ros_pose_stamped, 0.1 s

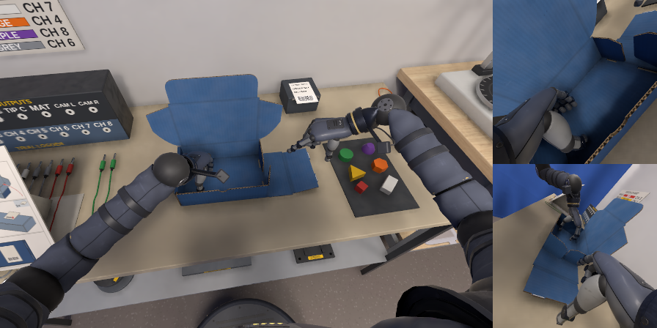R 517 -257 75, 6 24 -97, 22 94 25, 71, tips 15 -12 123, 15 105 124, 6 43 74, -10 41 66, -21 39 60. L 517 49 17, 1 -1 -100, -95 31 -1, 60, tips 14 -11 124, 21 -85 126, 4 -86 125, -13 -87 122, -28 -89 109. Camera 120 -12 616, 58 -9 -81, -15 -99 0
right_pose: {position: {x: 0.5174, y: -0.2569, z: 0.0745}, orientation: {x: 0.114, y: 0.986, z: 0.123, w: 0.016}}
right_gripper: {position: 0.0712}
right_thumb: {thumb_x: 0.0148, thumb_y: -0.0121, thumb_z: 0.1230}
right_index: {index_x: 0.0150, index_y: 0.1050, index_z: 0.1237}
right_middle: {middle_x: 0.0062, middle_y: 0.0431, middle_z: 0.0740}
right_ring: {ring_x: -0.0098, ring_y: 0.0406, ring_z: 0.0660}
right_little: {little_x: -0.0210, little_y: 0.0388, little_z: 0.0598}
left_pose: {position: {x: 0.5172, y: 0.0491, z: 0.0170}, orientation: {x: -0.586, y: 0.811, z: -0.005, w: 0.002}}
left_gripper: {position: 0.0598}
left_thumb: {thumb_x: 0.0140, thumb_y: -0.0105, thumb_z: 0.1237}
left_index: {index_x: 0.0208, index_y: -0.0852, index_z: 0.1256}
left_middle: {middle_x: 0.0040, middle_y: -0.0856, middle_z: 0.1250}
left_ring: {ring_x: -0.0128, ring_y: -0.0868, ring_z: 0.1216}
left_little: {little_x: -0.0278, little_y: -0.0891, little_z: 0.1090}

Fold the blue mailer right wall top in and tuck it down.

right_pose: {position: {x: 0.5185, y: -0.2572, z: 0.0694}, orientation: {x: 0.114, y: 0.986, z: 0.123, w: 0.016}}
right_gripper: {position: 0.0522}
right_thumb: {thumb_x: 0.0148, thumb_y: -0.0015, thumb_z: 0.1239}
right_index: {index_x: 0.0149, index_y: 0.0870, index_z: 0.1207}
right_middle: {middle_x: 0.0063, middle_y: 0.0433, middle_z: 0.0738}
right_ring: {ring_x: -0.0098, ring_y: 0.0407, ring_z: 0.0661}
right_little: {little_x: -0.0207, little_y: 0.0387, little_z: 0.0598}
left_pose: {position: {x: 0.5149, y: 0.0514, z: 0.0049}, orientation: {x: -0.587, y: 0.810, z: -0.001, w: 0.000}}
left_gripper: {position: 0.0626}
left_thumb: {thumb_x: 0.0149, thumb_y: -0.0089, thumb_z: 0.1246}
left_index: {index_x: 0.0208, index_y: -0.0852, index_z: 0.1261}
left_middle: {middle_x: 0.0039, middle_y: -0.0859, middle_z: 0.1256}
left_ring: {ring_x: -0.0130, ring_y: -0.0865, ring_z: 0.1213}
left_little: {little_x: -0.0279, little_y: -0.0891, little_z: 0.1089}
